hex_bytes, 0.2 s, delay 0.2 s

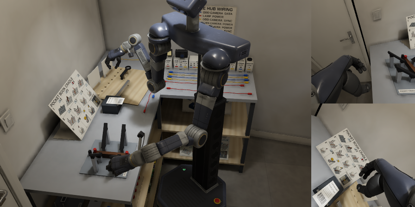R -319 912 1643, -24 96 17, -96 -21 -18, 21, tips 15 28 125, 24 65 125, 6 65 125, -10 40 66, -22 39 60. L -222 1027 903, -22 91 36, 97 18 16, 38, tips 15 -21 125, 23 -73 126, 6 -74 125, -10 -40 66, -21 -39 59. Base. Camera 1260, -3 60 80, 100 5 0

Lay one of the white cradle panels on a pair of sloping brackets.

71F8788DB8647A087AC128007F28008008008008008198048008008008008008008008008008068057F99BE800800800800800800800800800800800800800800800800800800
